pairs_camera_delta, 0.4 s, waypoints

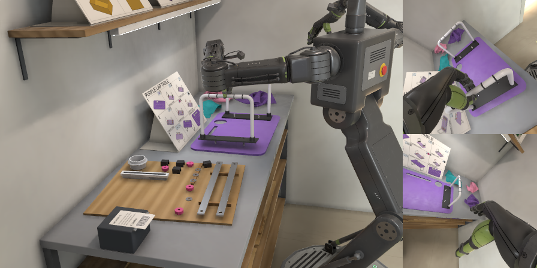R 549 -419 1916, 5 93 36, -70 -23 68, 96, tips 15 -12 123, 21 106 124, 4 106 125, -13 107 122, -28 104 102. L 104 -166 1764, 1 98 22, -33 21 -92, 10, tips 16 -33 124, 24 -59 125, 8 -59 125, -10 -43 56, -22 -42 51. Base. Camera 742, -5 -93 -36

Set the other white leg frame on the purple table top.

R: position x=+0 y=+0 z=+0 rotation rx=+0.1 ry=+0.0 rz=+0.0 | L: position x=+1 y=+5 z=+3 rotation rx=+0.1 ry=-0.5 rz=-0.2 grip=-10 thumb thumb_x=+2 thumb_y=-22 thumb_z=-8 index index_x=-2 index_y=+8 index_z=-3 middle middle_x=-2 middle_y=+14 middle_z=-7 ring ring_x=+0 ring_y=+0 ring_z=+0 little little_x=+1 little_y=+1 little_z=+1 | base forward=+0 left=-1 turn_left=+0.0
